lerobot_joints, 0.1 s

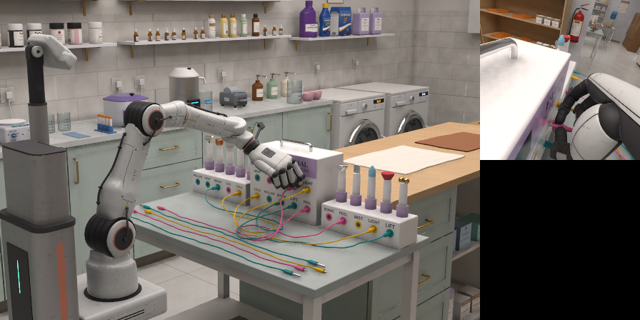R joints -4 18 90 -73 72 104, 738 -117 121, 42 -10 -90, 0 -99 11, 0, tips 22 54 154, 30 80 159, 9 64 89, -14 61 80, -31 59 72. Torso joints 309. Base. Camera -1010 -1598 746, 69 69 -22, 70 -71 0
{"j1.pos": -4.2, "j2.pos": 18.3, "j3.pos": 89.7, "j4.pos": -73.0, "j5.pos": 72.4, "j6.pos": 103.7, "grip.pos": 0, "thumb_x.pos": 22.0, "thumb_y.pos": 53.9, "thumb_z.pos": 154.0, "index_x.pos": 29.6, "index_y.pos": 79.8, "index_z.pos": 158.6, "middle_x.pos": 9.3, "middle_y.pos": 64.0, "middle_z.pos": 88.9, "ring_x.pos": -14.0, "ring_y.pos": 61.1, "ring_z.pos": 79.8, "little_x.pos": -31.0, "little_y.pos": 59.1, "little_z.pos": 72.5, "t1.pos": 308.8, "forward.pos": 0.0, "left.pos": 0.0, "turn_left.pos": 0.0}

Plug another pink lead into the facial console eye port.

{"j1.pos": -4.3, "j2.pos": 18.4, "j3.pos": 89.7, "j4.pos": -72.9, "j5.pos": 72.1, "j6.pos": 103.7, "grip.pos": 0, "thumb_x.pos": 28.0, "thumb_y.pos": 71.1, "thumb_z.pos": 144.9, "index_x.pos": 29.6, "index_y.pos": 59.9, "index_z.pos": 145.3, "middle_x.pos": 9.3, "middle_y.pos": 63.2, "middle_z.pos": 89.7, "ring_x.pos": -14.2, "ring_y.pos": 60.9, "ring_z.pos": 78.9, "little_x.pos": -30.3, "little_y.pos": 59.0, "little_z.pos": 72.5, "t1.pos": 308.7, "forward.pos": 0.0, "left.pos": 0.1, "turn_left.pos": 0.0}
